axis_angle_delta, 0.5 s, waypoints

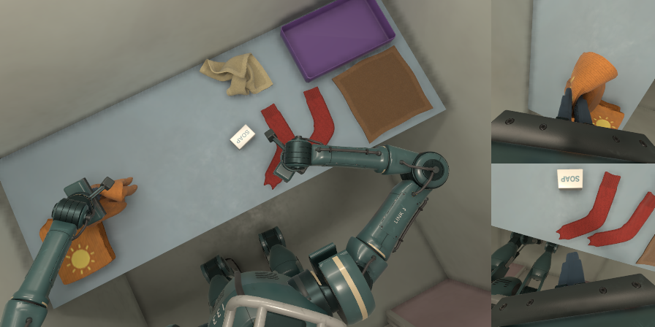R 358 -258 1022, 1 0 -100, 50 -86 1, 0. L 525 266 1049, 30 1 -95, -95 -1 -30, 6. Base. Camera 293 -84 2061, 12 -6 -99, -45 -89 0

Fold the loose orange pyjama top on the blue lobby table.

right position: 0.0 0.0 0.0; gripper: 0.2
left position: -3.3 -0.9 1.7; rotation: 0.20 0.98 -0.04 1.9; gripper: 0.5
